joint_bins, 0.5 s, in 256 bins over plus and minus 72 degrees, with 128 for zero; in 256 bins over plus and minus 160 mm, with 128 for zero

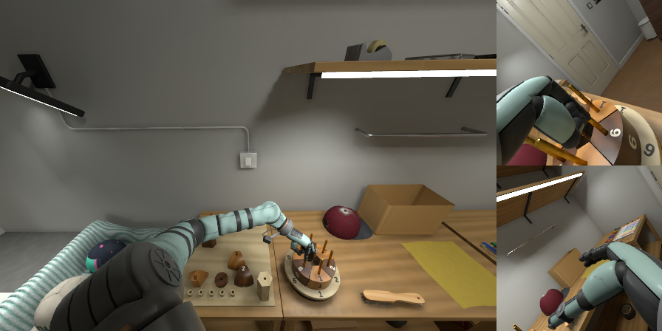R joints -33 25 9 127 120 -29 11, 319 -274 1075, 49 87 -2, 87 -49 6, 81, tips 13 -10 103, 18 89 104, 3 90 105. L joints 26 47 -31 86 121 -63 -43, 459 192 955, 3 -35 -94, -36 87 -33, 0, tips 18 -37 68, 15 -39 104, 5 -36 63. Torso joints 379. Base. Head 46 28. Camera 63 66 1538, 60 64 -48, 72 -69 -1

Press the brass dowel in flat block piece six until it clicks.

128 128 128 128 128 128 128 255 128 128 128 128 128 128 128 128 128 127 126 128 125 128 128 125 2 128 128 128 129 129 128 128 128 128 128 128 128 128 128 128
